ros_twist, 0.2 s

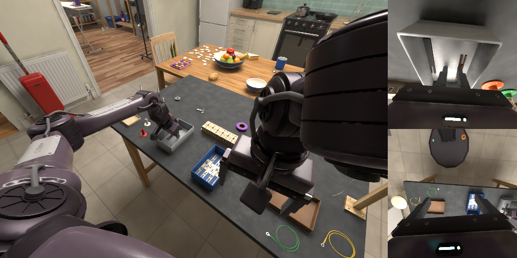R 307 18 321, 0 0 -100, 0 100 0, 110. L 588 422 22, 38 -4 -93, 11 99 0, 22. Camera 125 44 634, 62 36 -70, 50 -87 0

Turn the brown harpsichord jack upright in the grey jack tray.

right_twist: {linear: {x: 0.000, y: 0.000, z: 0.000}, angular: {x: 0.00, y: 0.00, z: 0.00}}
right_gripper: {position: 0.110}
left_twist: {linear: {x: 0.007, y: -0.021, z: 0.000}, angular: {x: 0.00, y: 0.00, z: 0.00}}
left_gripper: {position: 0.022}
